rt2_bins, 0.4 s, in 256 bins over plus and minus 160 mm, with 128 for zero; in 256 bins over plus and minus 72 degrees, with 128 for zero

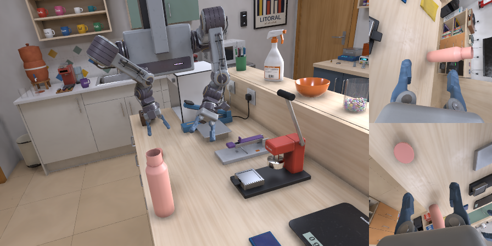R 216 -80 162, 23 18 -96, 9 97 21, 72. L 434 56 207, 63 -49 -60, -7 -81 58, 72. Base. Camera 1194 -152 605, -90 17 -40, 24 96 -12

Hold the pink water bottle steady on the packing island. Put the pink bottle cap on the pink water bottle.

0 100 117 90 115 139 170 0 141 70 111 154 92 96 0 128 128 128
